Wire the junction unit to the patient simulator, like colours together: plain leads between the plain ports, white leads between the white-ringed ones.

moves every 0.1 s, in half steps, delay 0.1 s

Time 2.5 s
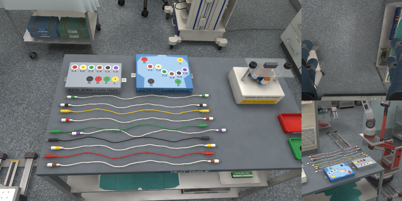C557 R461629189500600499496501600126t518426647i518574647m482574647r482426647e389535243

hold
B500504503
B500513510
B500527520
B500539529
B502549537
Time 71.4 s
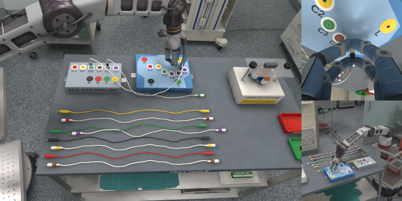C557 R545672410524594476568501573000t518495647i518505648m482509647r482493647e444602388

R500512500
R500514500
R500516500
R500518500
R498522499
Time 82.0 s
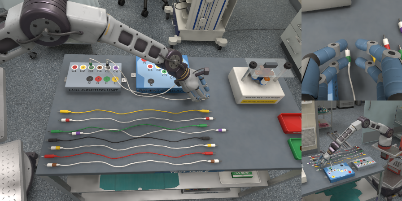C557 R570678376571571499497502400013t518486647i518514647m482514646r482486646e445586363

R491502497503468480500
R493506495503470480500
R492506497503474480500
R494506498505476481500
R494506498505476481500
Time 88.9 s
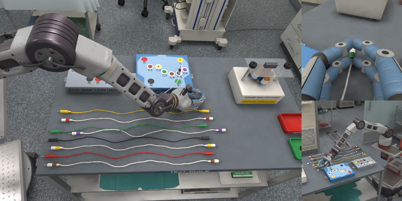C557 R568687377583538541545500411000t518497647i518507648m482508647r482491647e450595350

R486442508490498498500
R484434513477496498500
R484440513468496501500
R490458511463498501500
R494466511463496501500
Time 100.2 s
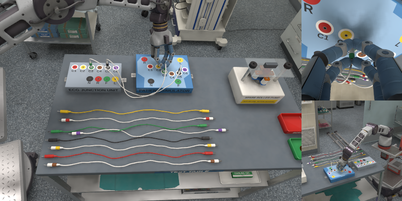C557 R530675413517591463589502546000t518496647i518507648m482507647r482492647e438594393

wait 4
Rt500507496i500488494m500490495r500511495
Rt500497498i500498497m500499498r500502498
Rt500490499i500506498m500506499r500495499
Rt500491500i500507500m500507500r500494500
Rm500507500r500494500
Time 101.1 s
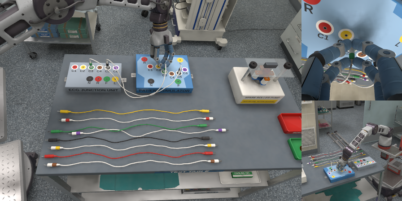C557 R530675413517591463589502546000t518492646i518508646m482509646r482490646e438594393

Ri500504501m500503501r500497501
Rt500499500r500499500
R500498500
R495482507504500500500
R490460515508500496500
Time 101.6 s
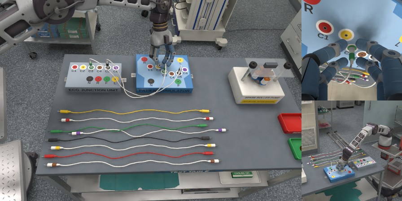C557 R530675413517591463589502546013t518486647i518515647m482515647r482485647e438594393

R493442514515504488500
R499436508521510482500
R505442498526516482500
R510456491528518483500
R515466482527520484500
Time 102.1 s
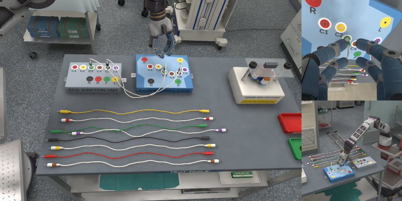C557 R530660415527594478591483537013t518486647i518515647m482515647r482485646e432579389

R520472475527520484500
R524482470525522484500
R524486470525524486500
R524492469526524486500
R525492467525524486500
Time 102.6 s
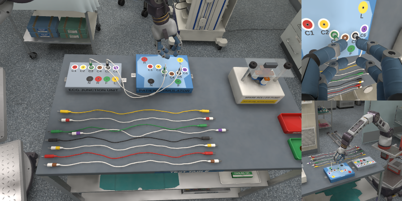C557 R536654409537593495592464511013t518486647i518515647m482515647r482485646e429569379

R523494466525524486500
R523496466524524488500
R521496465524524488500
R523500466524524488500
R523498466525524486500
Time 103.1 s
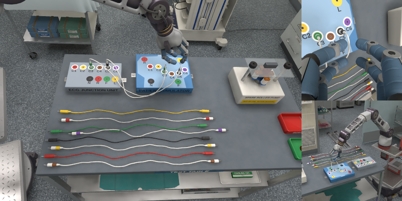C557 R543653400548587506586453480013t518486647i518515647m482515647r482485646e428564371

R521500465525526486500
R521500465524526488500
R522502463524524488500
R522504463524524488500
R520504463524526488500
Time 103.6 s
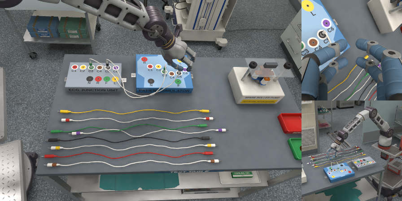C557 R549653390561578513572452450013t518486647i518515647m482515647r482485646e428562365

R520504465524526488500
R520504463522526487500
R522508463523526485500
R520510463523526485500
R520512463525526486500
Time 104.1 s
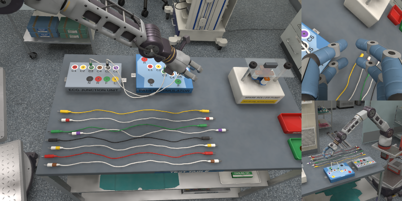C557 R556654380573567513551459424013t518486647i518515647m482515647r482485646e429563360

R520516465524526488500
R519520466522524487500
R516520468523524485500
R515526471523524485500
R516530474523524485500
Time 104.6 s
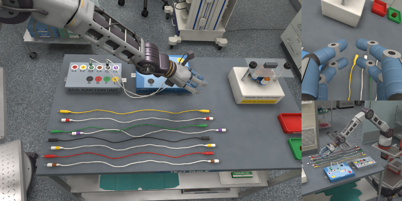C557 R561658371583555508526473407013t518486647i518515647m482515647r482485646e433567357

R515534476523524485500
R513536477523524485500
R511540481523522485500
R513546483521522484500
R514564486518520487500
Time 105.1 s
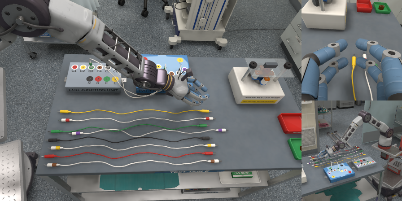C557 R565668365591542500503493400013t518486647i518515647m482515647r482485646e439575357

R516580487512516492500
R514574490506510496500
R508554496502504501500
R504528500
hold
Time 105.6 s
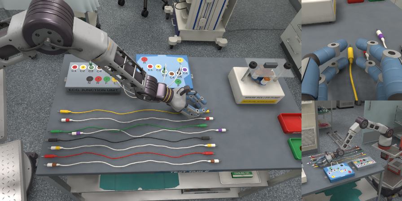C557 R568685362592538493492501400013t518486647i518515647m482515647r482485646e447590359

hold
hold
R502498501
R506494502
R509492503498502499500
R508494503
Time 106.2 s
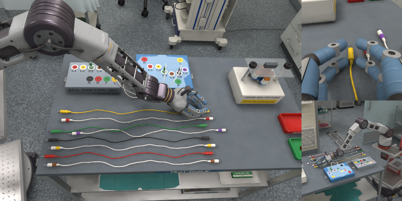C557 R569684362592538493492501400013t518486647i518515647m482515647r482485646e448591359

R504504501
R502508501
R500510500
R500510500
R500512500
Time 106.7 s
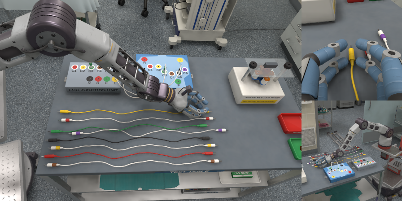C557 R570686363592538492491500400013t518486647i518515647m482515647r482485646e448592360

R500510500
R500510500
R500500500
hold
hold
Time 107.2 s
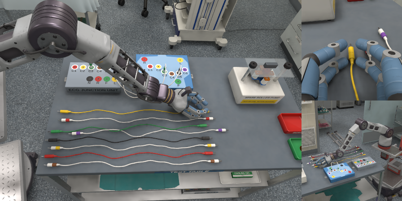C557 R570687363592538492491500400013t518486647i518515647m482515647r482485646e449593360

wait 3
Rt500501500i500498500m500498500
Rt500504500i500495500m500495500r500504500
R500502500t500505500i500494500m500494500r500505500
Rt500505500i500494500m500494500
Rt500505500i500494499m500494499r500505500
Rt500505500i500495499m500493499r500505500
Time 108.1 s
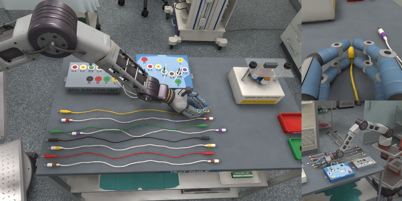C557 R570687363592537492491500400001t518491647i518508647m482510647r482489647e449593360

Rt500501499i500497499m500496498r500502499
Rt500502498i500495498m500493497r500505497
Rt500506497i500490496m500488495r500510496
Rt500510496i500486494m500484493r500515494
Rt500510496i500486494m500483493r500515494
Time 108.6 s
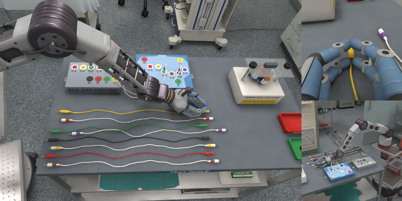C557 R570687363592537492491500400000t518493646i518505646m482508647r482491647e449593360

Rm500484493
hold
hold
R497490501i500486493
R493474502
R488450504496496500500
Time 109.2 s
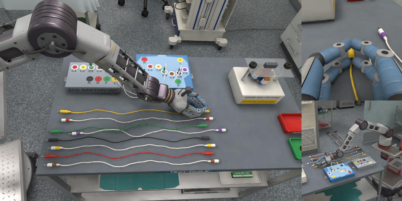C557 R570686363592538492491500400000t518494646i518505647m482508647r482491647e448593360

R486434510488488504500
R488436515482482508500
R492454516477480511500
R494466515476480512500
R494470515476478512500
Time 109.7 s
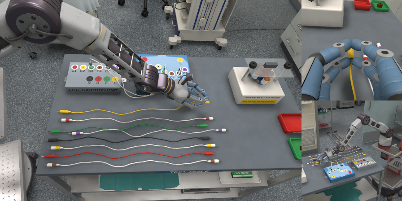C557 R567672366591542497503487401000t518494646i518505647m482508647r482491647e442580359

R496472516477478511500
R497472518475478510500
R497474520475478510500
R497474520476478508500
R496478522478476509500
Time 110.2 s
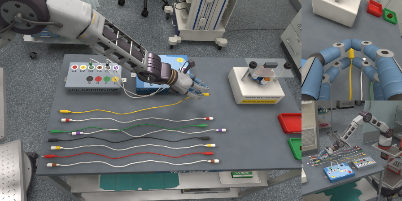C557 R565665371586551505525465410000t518494646i518505647m482508647r482491647e438574358

R495478524478476509500
R498478523476476508500
R499480525476476506500
R497484525476476506500
R496480528474474507500
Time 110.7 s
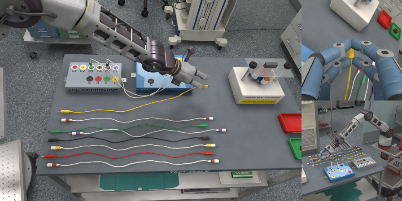C557 R564659377580558511547449428000t518494646i518505647m482508647r482491647e435570359

R496482528474474507500
R497482531476474506500
R495484530476474506500
R495484530474472507500
R493488530474472507500
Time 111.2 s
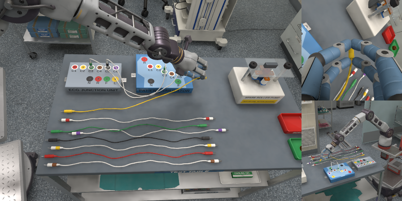C557 R563655385574566514564438455000t518494646i518505647m482508647r482491647e434569362

R493490530476474506500
R493490531476474506500
R491490531475472505500
R491490529475472505500
R491492529476474506500
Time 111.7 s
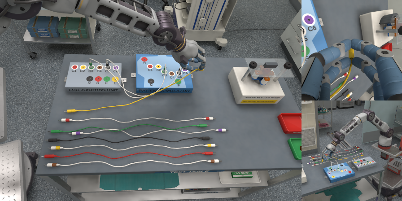C557 R561652393566574515575435489000t518494646i518505647m482508647r482491647e434569365

R491494529476474506500
R491494529476472506500
R491496529476472506500
R491496531476472506500
R490496528476472506500
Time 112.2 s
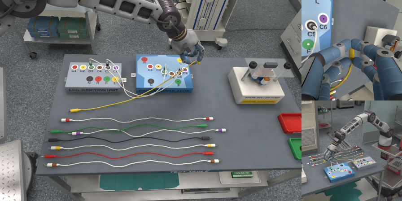C557 R558650401558580513577441524000t518494646i518505647m482508647r482491647e434571369

R490498526475472505500
R490498528475474505500
R489498530476474508500
R490498528476472508500
R490500528476472506500
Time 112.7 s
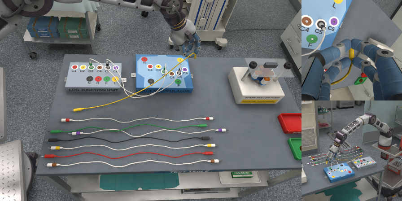C557 R555650408550586507570455556000t518494646i518505647m482508647r482491647e435575375

R490502528476472506500
R489502530476472506500
R490504528476474508500
R490504528476474508500
R491508531476472508500
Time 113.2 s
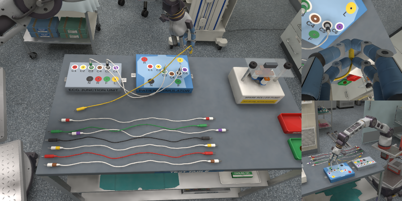C557 R551650416544590499554475580000t518494646i518505647m482508647r482491647e437581382

R489510530478472509500
R489530536479476509500
R486546544482478508500
R489558534486484508500
R496550518493494506500
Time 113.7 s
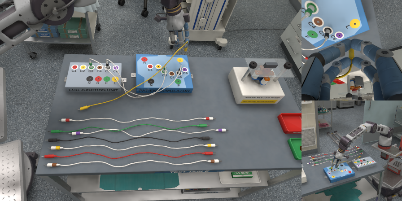C557 R548657425537592490533496594000t518494646i518505647m482508647r482491647e439593390

R500534506
R499514504
hold
hold
hold
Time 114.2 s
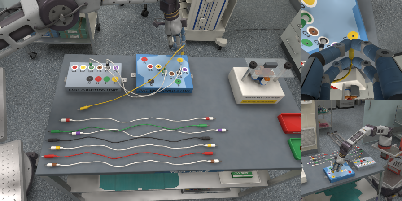C557 R547664428535593488531500595000t518494646i518505647m482508647r482491647e441599393

hold
R500500500
R501504503502500501500
R500508504503500503500
R500510504503500503500
R501512503
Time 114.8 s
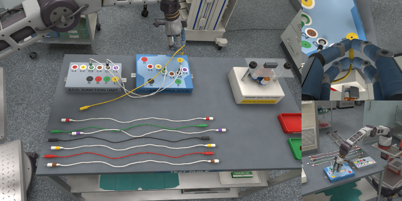C557 R547665429534594490531499595000t518494646i518505647m482508647r482491647e441600393

R502510501
R500510500
R500508500
R500510500
R500510500
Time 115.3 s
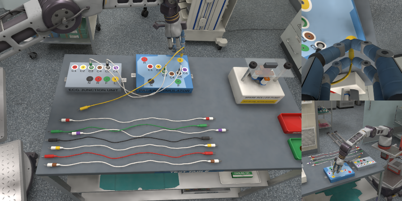C557 R547668429534594490531499595000t518494646i518505647m482508647r482491647e442602393

R500510500
R500510500
R500510500
R500506500
R500506500
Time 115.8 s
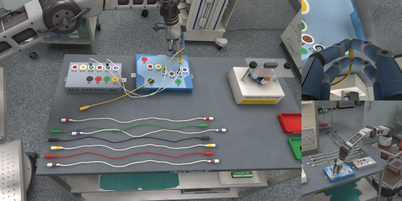C557 R547671429534594490531499595000t518494646i518505647m482508647r482491647e442602393

R500504500
R500504500
R500504500
R500506500
R500506500
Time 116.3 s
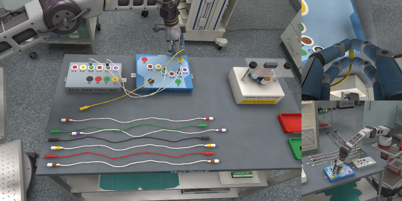C557 R547672429534594490531499595000t518494646i518505647m482508647r482491647e442603393

hold
R500506500
R500506500
hold
hold
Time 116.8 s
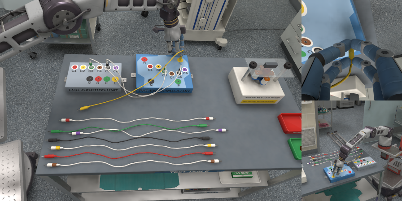C557 R547673429534594490531499595000t518494646i518505647m482508647r482491647e442603393

R500504500
R500508500
R500512500
R500512500
R498514499
R498516499
